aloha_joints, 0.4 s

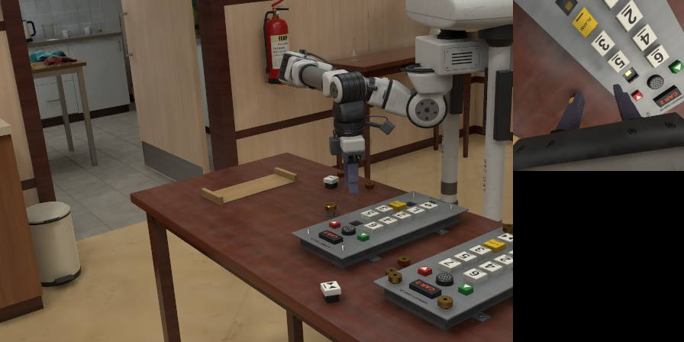R joints 16 108 -80 120 -69 89 108, 510 294 101, 0 0 -100, 4 100 0, 48. Torso joints 570. Base. Camera 781 1646 585, -4 -95 -30, -99 7 -8
[0.280, 1.887, -1.398, 2.102, -1.210, 1.558, 1.883, 0.44, 0.570, 0.000, 0.000, 0.000]

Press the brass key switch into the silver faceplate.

[0.492, 1.884, -1.442, 2.165, -1.235, 1.504, 2.090, 0.44, 0.570, 0.000, 0.000, 0.000]
